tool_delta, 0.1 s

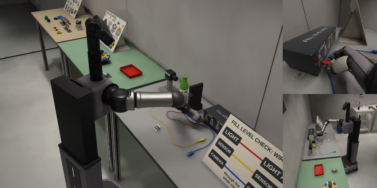R 387 1127 1475, 68 67 30, 41 0 -91, 1, tips 11 31 103, 13 51 104, 5 38 53, -9 36 47. Base. Camera 1176, 0 54 84, 100 -1 0

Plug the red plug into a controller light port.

R505498505499500501499t505524488i505474487m500499501r500499500 B500500500
